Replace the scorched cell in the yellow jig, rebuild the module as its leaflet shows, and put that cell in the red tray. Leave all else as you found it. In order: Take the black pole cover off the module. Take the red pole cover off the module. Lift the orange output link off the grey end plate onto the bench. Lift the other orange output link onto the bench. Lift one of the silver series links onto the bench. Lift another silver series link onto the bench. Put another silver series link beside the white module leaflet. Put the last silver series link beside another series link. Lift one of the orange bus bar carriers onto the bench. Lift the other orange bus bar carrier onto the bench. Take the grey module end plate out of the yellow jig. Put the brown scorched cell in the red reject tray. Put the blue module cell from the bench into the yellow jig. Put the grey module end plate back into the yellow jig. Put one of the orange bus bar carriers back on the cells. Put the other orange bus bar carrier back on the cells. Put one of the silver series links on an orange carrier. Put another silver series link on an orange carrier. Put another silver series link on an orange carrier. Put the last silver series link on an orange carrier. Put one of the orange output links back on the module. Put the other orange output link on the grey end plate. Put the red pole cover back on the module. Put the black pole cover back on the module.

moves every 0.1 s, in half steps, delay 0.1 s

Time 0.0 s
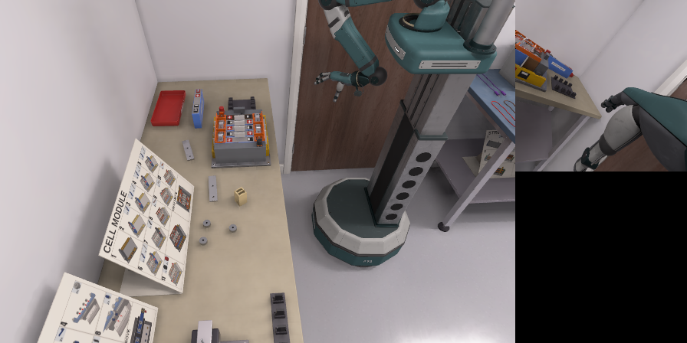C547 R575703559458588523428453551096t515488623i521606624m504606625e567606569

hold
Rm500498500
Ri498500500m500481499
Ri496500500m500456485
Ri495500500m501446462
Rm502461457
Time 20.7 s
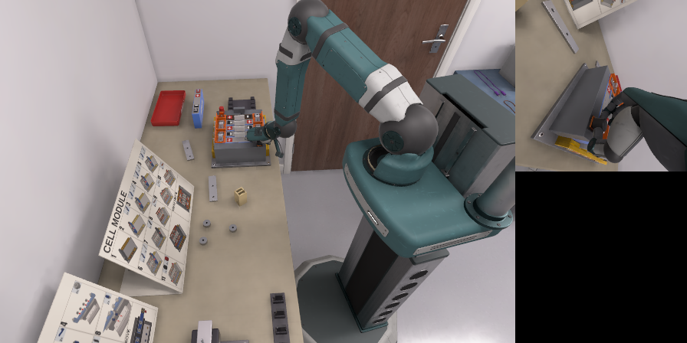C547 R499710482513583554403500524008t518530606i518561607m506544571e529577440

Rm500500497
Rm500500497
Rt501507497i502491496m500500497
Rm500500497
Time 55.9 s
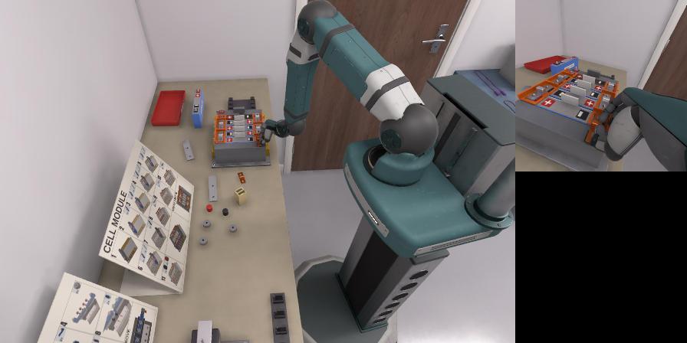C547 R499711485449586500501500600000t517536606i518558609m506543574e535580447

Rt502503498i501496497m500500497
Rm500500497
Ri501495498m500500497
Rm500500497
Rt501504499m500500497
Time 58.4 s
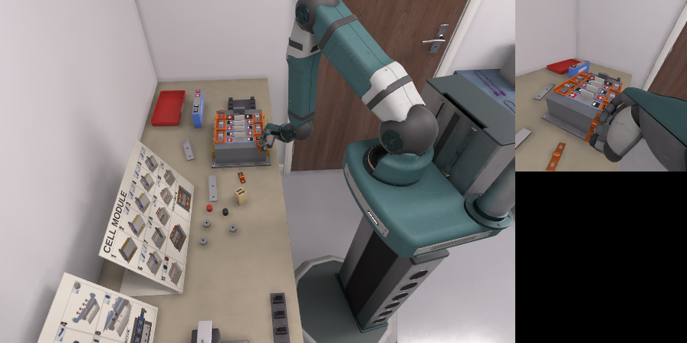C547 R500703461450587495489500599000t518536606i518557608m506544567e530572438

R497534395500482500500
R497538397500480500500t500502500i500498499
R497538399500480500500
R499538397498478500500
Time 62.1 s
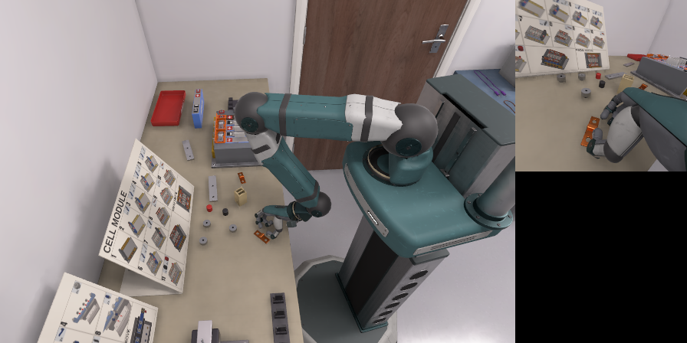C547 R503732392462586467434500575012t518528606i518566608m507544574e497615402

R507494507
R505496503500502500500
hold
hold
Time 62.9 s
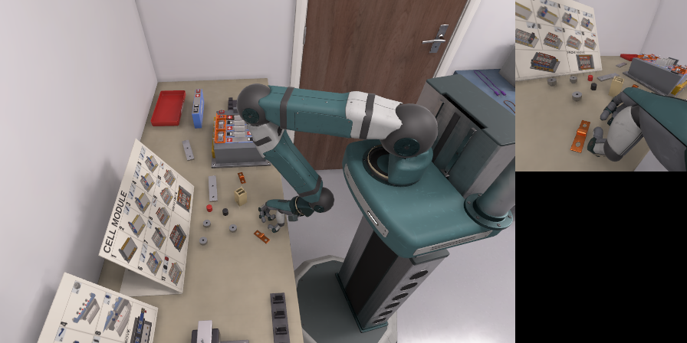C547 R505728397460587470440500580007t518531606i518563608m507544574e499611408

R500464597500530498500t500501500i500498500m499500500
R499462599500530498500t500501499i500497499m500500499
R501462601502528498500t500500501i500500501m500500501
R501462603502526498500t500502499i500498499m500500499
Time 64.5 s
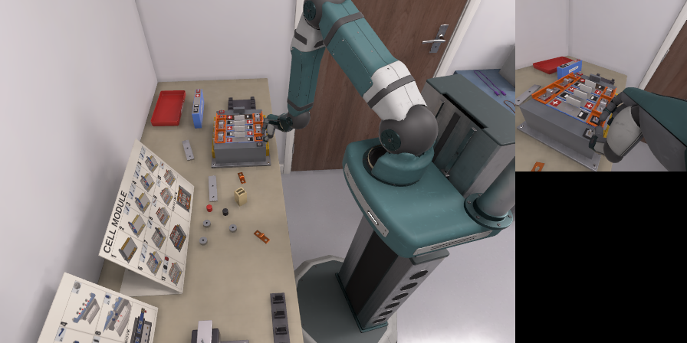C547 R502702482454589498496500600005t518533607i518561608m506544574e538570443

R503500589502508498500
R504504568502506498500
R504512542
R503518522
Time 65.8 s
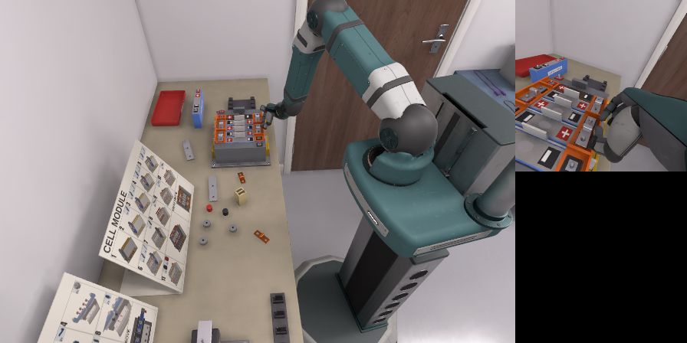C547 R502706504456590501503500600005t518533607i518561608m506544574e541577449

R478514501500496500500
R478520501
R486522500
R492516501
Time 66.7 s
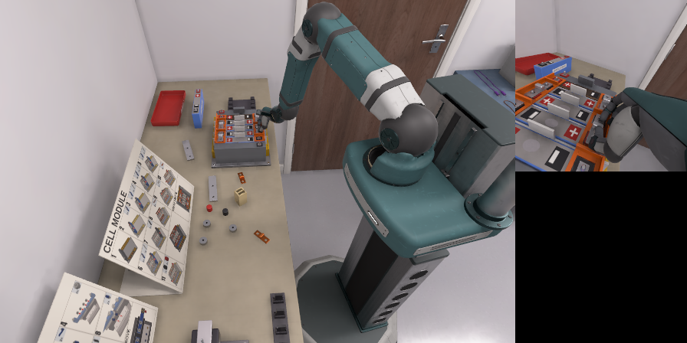C547 R498711504456590501501499600005t518533607i518561608m506544574e539583450

R500500498
Ri500495500
R498500500i501495500
Ri501495500
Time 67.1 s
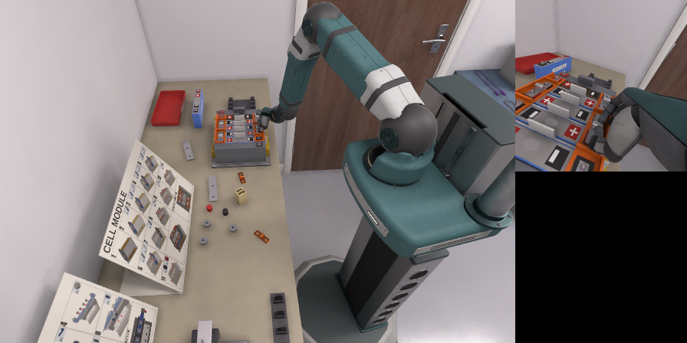C547 R498711504456590500501500600003t518532607i519556608m506544574e539583450

Rt500502499i500499499
Rt500504498i500499498m500500498
Rt501506497i501497497m500500497
Rm500500497
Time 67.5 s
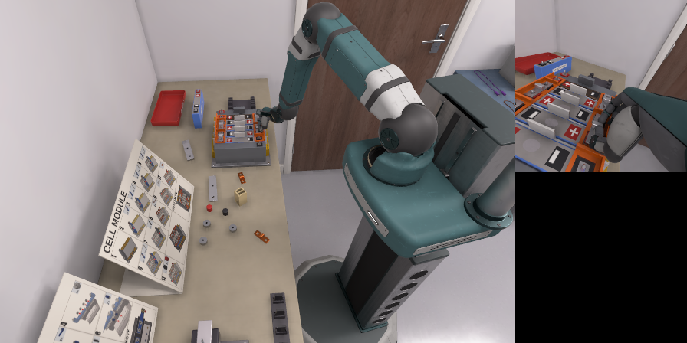C547 R498711504456590500501500600001t518534606i519555608m506544573e539583450

R500498500t500505498i501495497m500500497
R500492500m500500497
R500484500m500500497
R500476500m500500497
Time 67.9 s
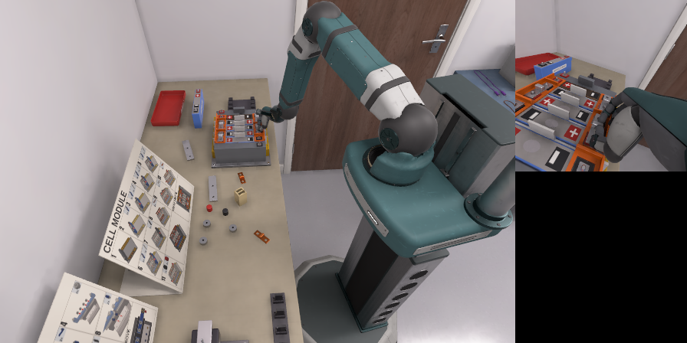C547 R498710504456590500501500600000t518534606i519555608m507544569e539581450

R500472498
R500470498m500500497
R500474500
R500482500m500500497
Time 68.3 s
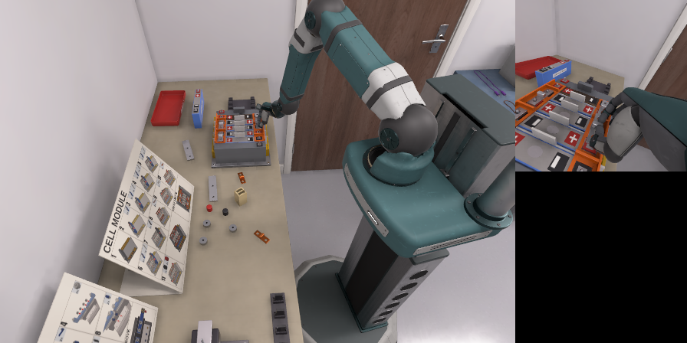C547 R498704504456590500501500600000t518534606i519555608m507544566e540577448

R500490500
R498494500
Rm500501499
hold
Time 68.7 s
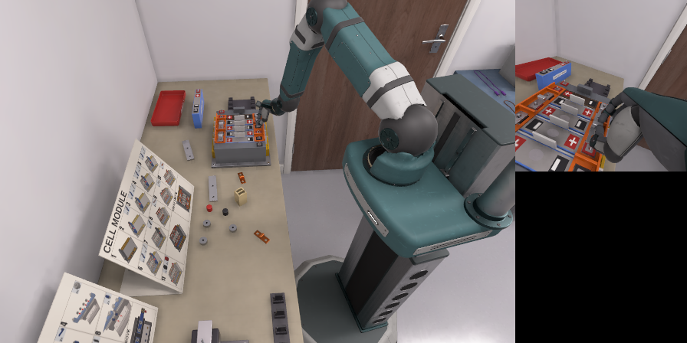C547 R498702504456590500501500600000t518534606i519555608m507544563e540575447

hold
R501492480500498500500
R503486455500496500500
R505490424500494500500
R506496404500490500500
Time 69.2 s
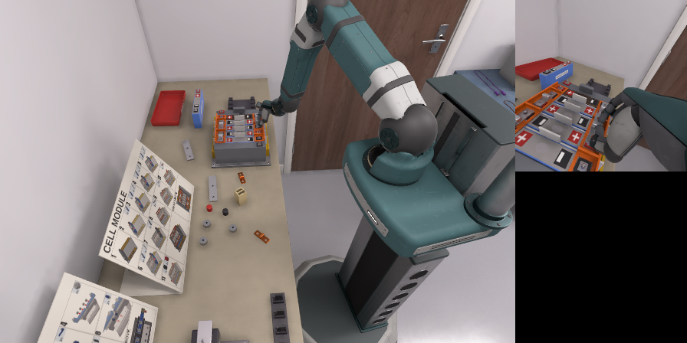C547 R498701500456590500499500600001t518534606i519555608m507545563e540572446

R506500392500488500500
R506502390500488500500
R506508390498488500500
R504516390498486500500
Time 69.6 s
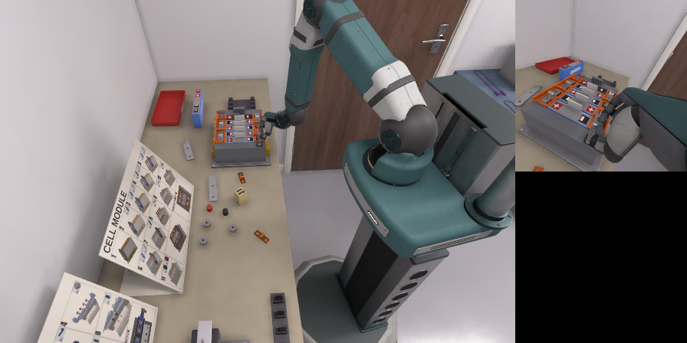C547 R500701478456590497492499600001t518534606i519555608m507545563e537568441

R502530393500484500500
R503540396500484500500
R503546396498484500500
R503546396498482500500
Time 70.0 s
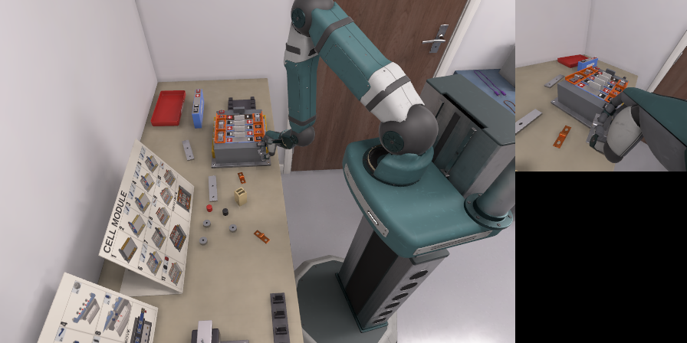C547 R502707453457590491480500598001t518534606i519555608m507545563e526576437

R503546398500480500500
R503546398500478500500
R503548398500478500500
R503548398498476500500
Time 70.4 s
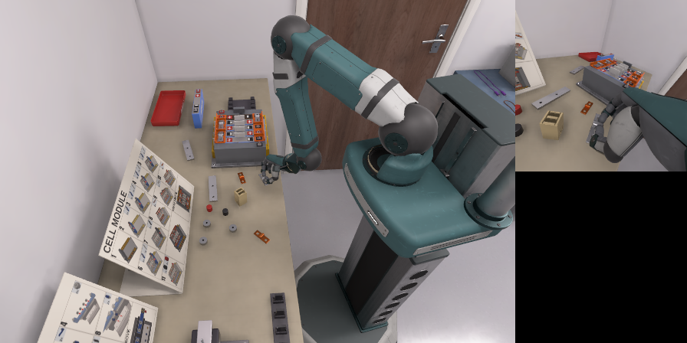C547 R504716434459590486467500594001t518534606i519555608m507545563e517586434

R505546398498474500500
R504544402500474502500
R503546423500478502500
R500544447498484500500
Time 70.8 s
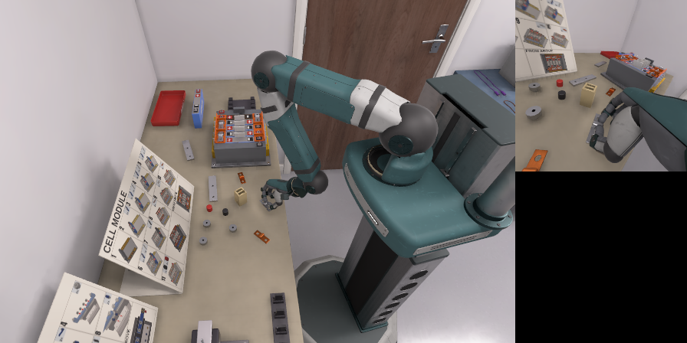C547 R505726413462590478450500587001t518534606i519555608m507545563e506603423

R500540472
R500532488500496500500
R500524498
R500516500
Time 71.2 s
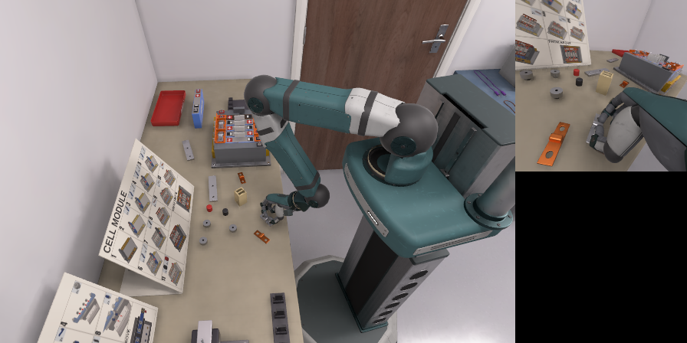C547 R505734406463590475444500583001t518534606i519555608m507545563e502613417

hold
hold
hold
Rt500502499i500497499
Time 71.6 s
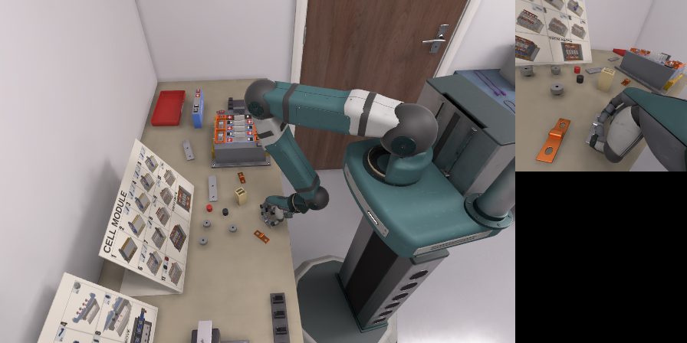C547 R505736406463590475444500583001t518534606i519555608m507545563e502615417

Rt500499500i500499500
Rt500498500i500502500
Rt500495501i500504499
Rt500494499i499511499m500499503
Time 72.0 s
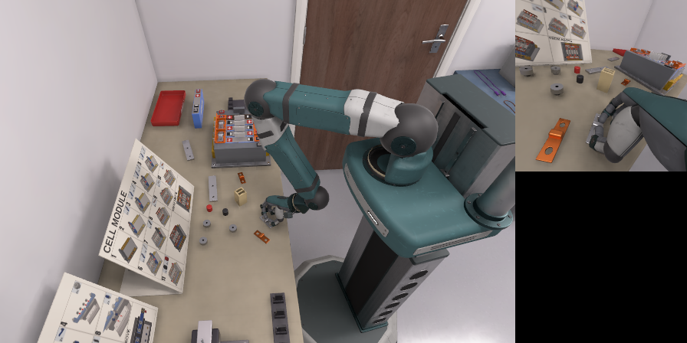C547 R505736406463590475444500583003t518533606i519556608m507545563e502615417

Rt500494500i499509500m500500506
Rt500498500m500500506
Rm500500506
R500496500t500501500m500499505
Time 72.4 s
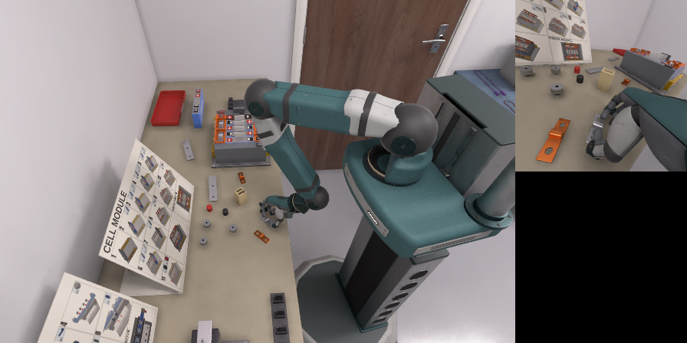C547 R505736406463590475444500583014t517527606i518566608m507544568e502615417

R500490500m500499504
R502484502500502500500
R509480505500504500500
R513482508500506500500
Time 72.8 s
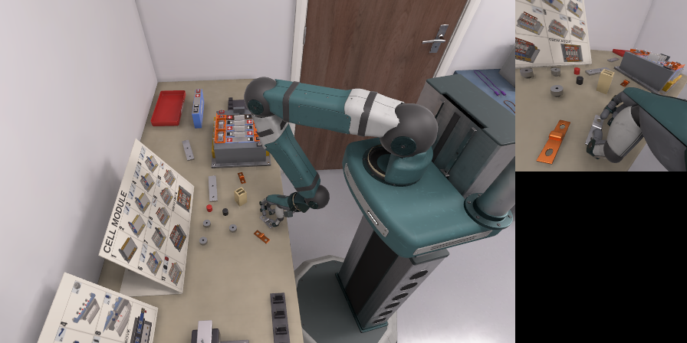C547 R506734406463590475444500583012t518528606i518566608m507543574e502613417

R516486510500506500500
R511490508500506500500
R509492505
R507496503
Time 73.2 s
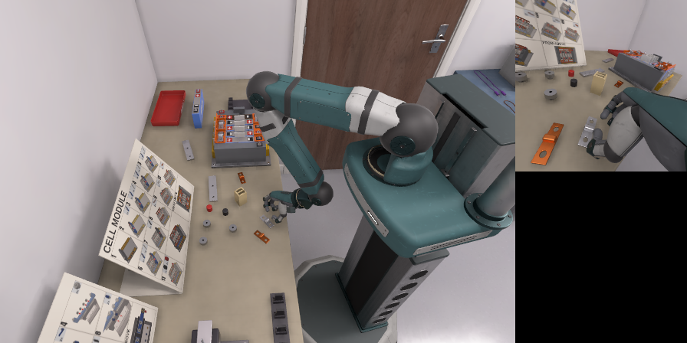C547 R508731408462590477447500585012t518528606i518566608m507543574e504611420

hold
hold
hold
R492486515498506502500t500505500i500495500
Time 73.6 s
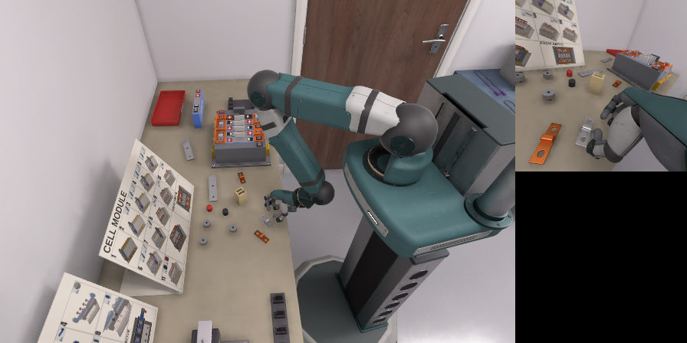C547 R509731408462590477448500585012t518528606i518566608m507543574e504611420

R483472533499510504500
R472464555499516506500
R464462572497520509500t500500499
R457460581497522509500t501502498i501496498m500500498
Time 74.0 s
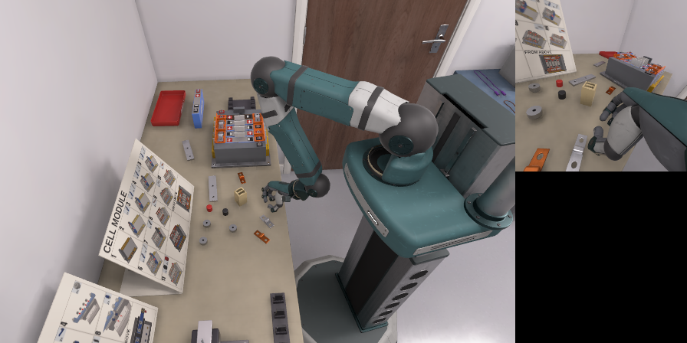C547 R503724419456588480458499591006t518532606i518562608m507543574e508601426

R458458585497522509500t500498500i500499500m500500501
R456458587498520510500t500502500i500496499m500500499
R458458585498520510500t500500501i500501501m500500501
R458460585498518510500t500501501i500502501
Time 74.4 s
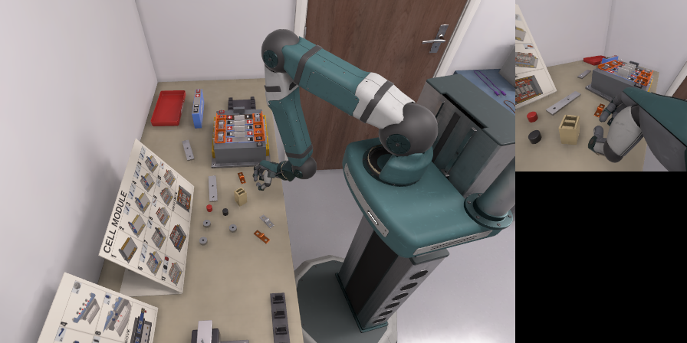C547 R493715437447584486472499596003t518533606i518559607m507543573e515587431

R456460587499516510500
R456458587499516510500
R458458587498516510500
R458462587498514510500
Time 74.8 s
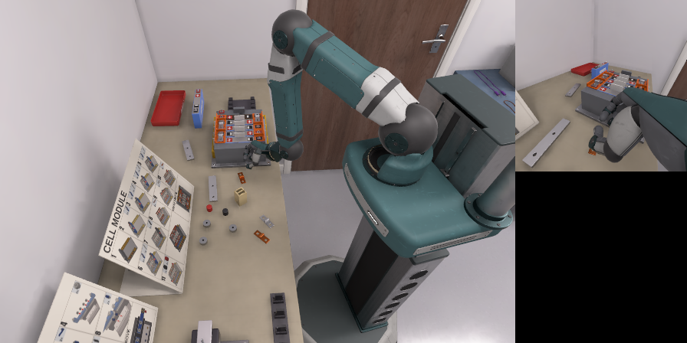C547 R484707453440580491483499599004t518533607i518561608m507543574e519581433

R456470587499514510500
R453480592499514510500
R453490594499514510500
R455496594500514512500
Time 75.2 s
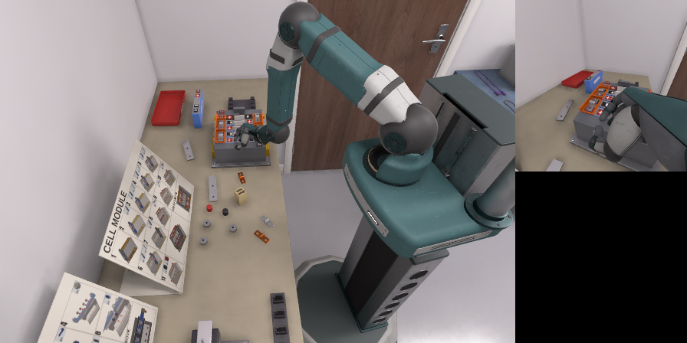C547 R474702472434575496493499600005t518533607i518561608m507543574e523577435

R459500589500512512500
R465502574499510508500
R474504558499508506500
R487514534
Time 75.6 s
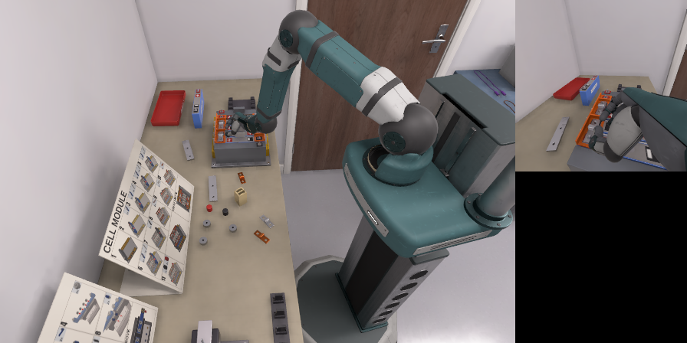C547 R464701490428569501501500600005t518533607i518561608m507543574e524584440

R496524515500502502500
R499520506
R501514504
R502508502
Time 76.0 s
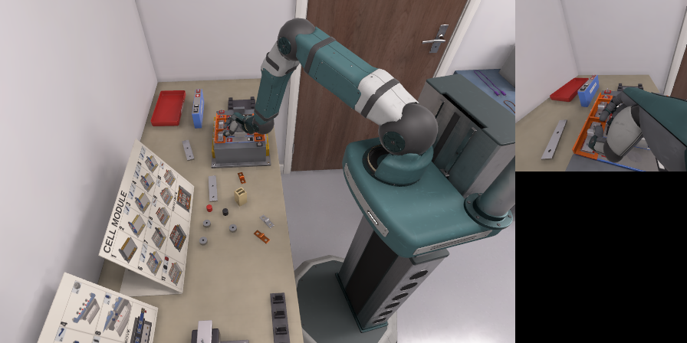C547 R463705492427569501502500600005t518533607i518561608m507543574e523588441

hold
hold
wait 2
R488506500500498500500
R476514500
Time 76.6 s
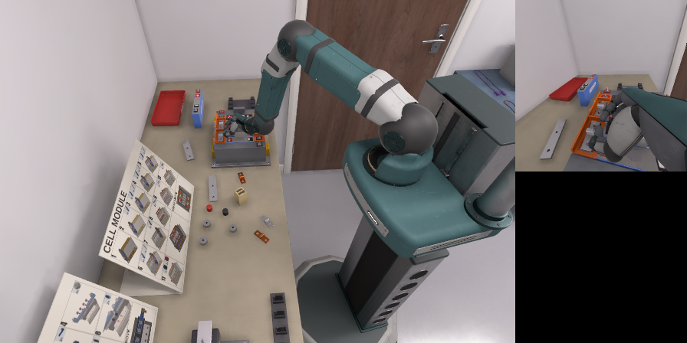C547 R463706493427569501502500600005t518533607i518561608m507543574e523590441

R476520500500498500500
R484520500502498500500
R494518501
R500512500
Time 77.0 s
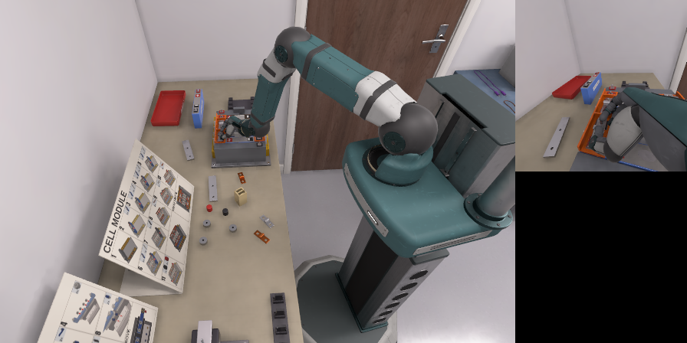C547 R459710492427569500500500600005t518533607i518561608m507543574e521594441

hold
hold
R500504500t500505500i500495500
R500502498498500500500t499500500
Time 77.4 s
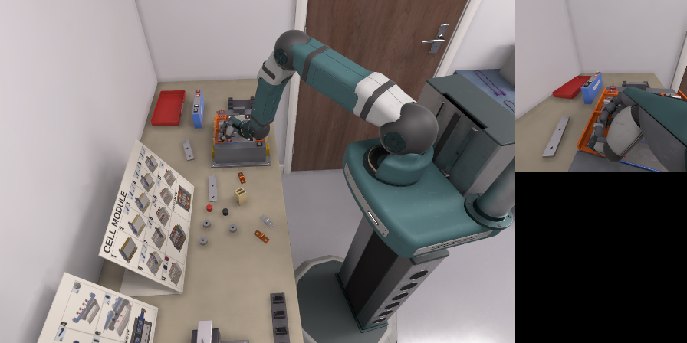C547 R459711493427568501500499600004t518533607i519561608m507543574e521595441

R500500498i500495500
Rt500499499i501495500
Rt500502499i500499499
Rt501505498i500498498m500500498
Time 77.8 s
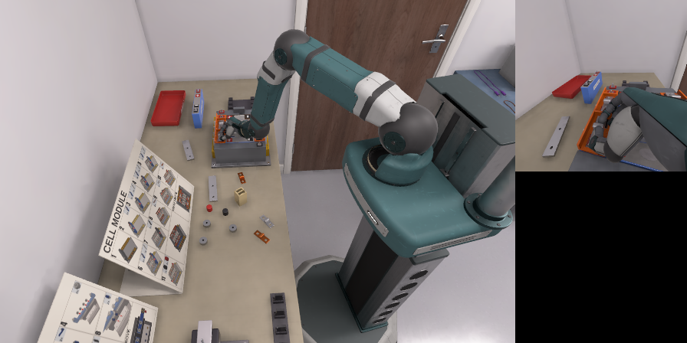C547 R459711493427569500500500600002t517533607i519555608m507543574e521595441

Rt501506497i500498497m500500497
Ri501497498m500500497
Rt500505498i501495498m500500497
Rm500500497
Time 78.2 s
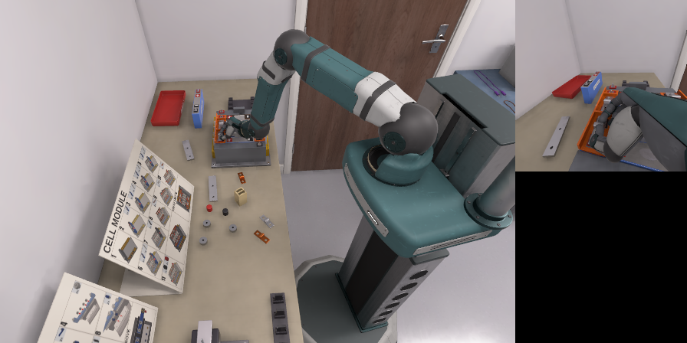C547 R459711492427568500500500600000t518535606i519556607m507543571e521595441

R500494500m500500497
R500484500m500500497
R500476500
R500470500m500500497
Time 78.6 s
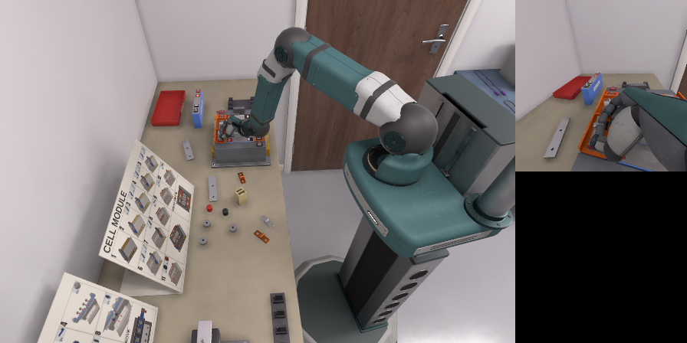C547 R459709492427568500500500600000t518535606i519556608m507543567e521594440

R500470500
R500476500
R500482500m500501498
R500488500
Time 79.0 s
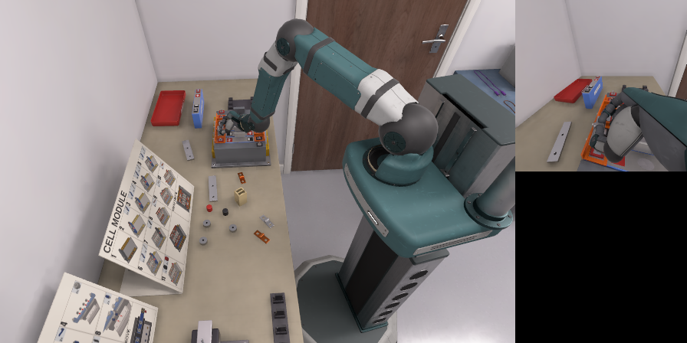C547 R459703493427568500500500600000t518535606i519556608m507544564e522588439

R500494500
hold
hold
R505492479500498500500
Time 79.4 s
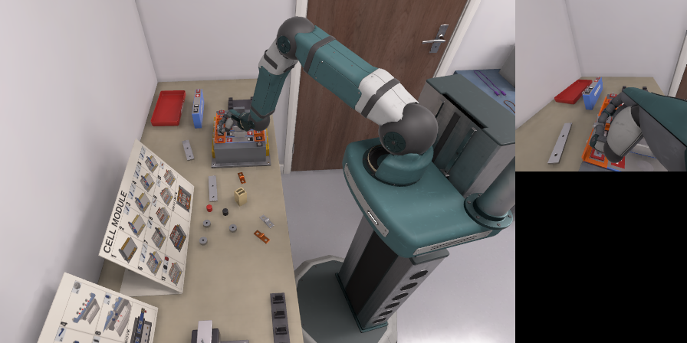C547 R459702493427568500500500600000t518535606i519556608m507544563e522587439

R514486457500496500500
R522488432500494500500
R527496409500492500500
R529502399500490500500
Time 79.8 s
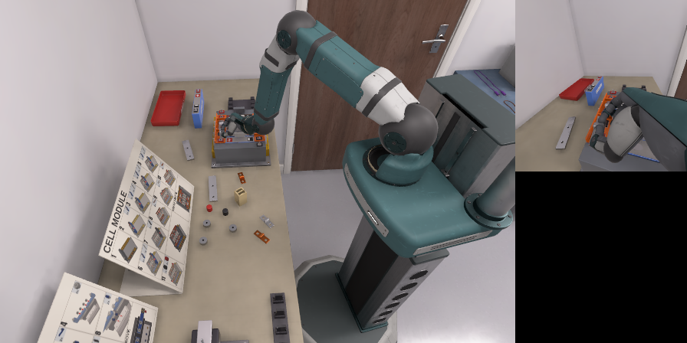C547 R463700482427569498497500600000t517535606i519556608m507544563e522583437

R531504394500490500500
R531508394500488500500
R531512394500488500500
R529518395498486500500
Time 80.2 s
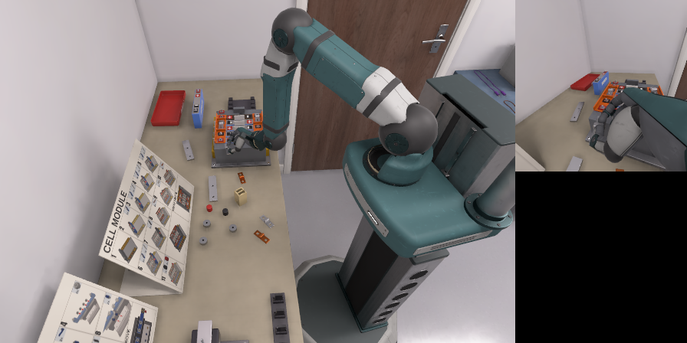C547 R470701460428569493489499599000t517535606i519556608m507544563e519579432

R529520395498486500500
R529520395500484502500
R529520395500484502500
R529520395498482500500
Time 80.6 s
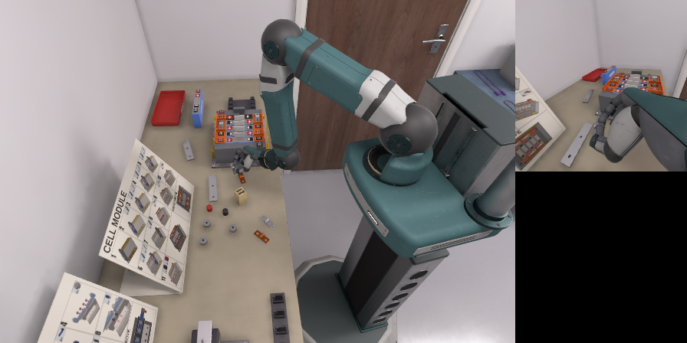C547 R477705438429569485479499598000t517535606i519556608m507544563e513583426

R529524397498482500500
R528536403500480500500t501504499i501495497m500501500
R526554413500482500500
R518574433498486500500
